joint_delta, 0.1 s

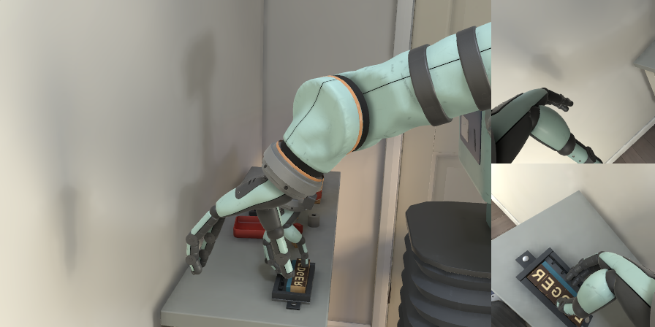R joints 65 15 -66 93 89 -117 122, 384 61 40, -46 0 -89, 89 0 -46, 28, tips 13 19 104, 20 59 105, 6 60 106. L joints 44 123 -53 122 104 -37 37, 401 450 233, 0 0 -100, -100 0 0, 81, tips 13 10 103, 18 -89 104, 3 -90 105. Torso joints 270. Base. Camera 291 988 513, 19 -94 -28, -98 -20 0

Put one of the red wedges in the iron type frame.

R511506505526510478528499t500500500i500500500m500499499 L501501500500502500499500 B500500500
